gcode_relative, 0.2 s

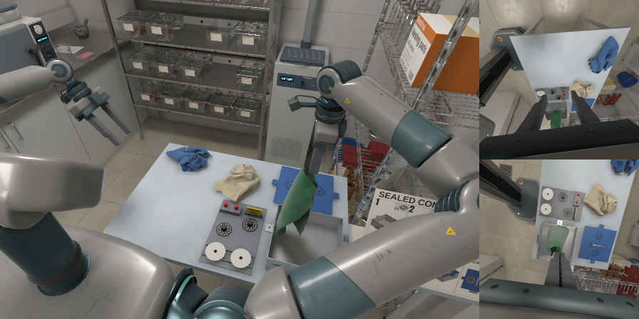R 518 -349 397, 0 -1 -100, 100 1 0, 2. L 559 297 333, 2 -56 -83, 100 7 -3, 60. Base. Camera -52 -285 912, 71 19 -68, 27 -96 2

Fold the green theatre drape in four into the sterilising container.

T1 G91 G1 X0.0 Y0.3 Z0.1 A0.0 B0.0 C0.0 S3.2
T2 G91 G1 X0.0 Y0.3 Z-0.1
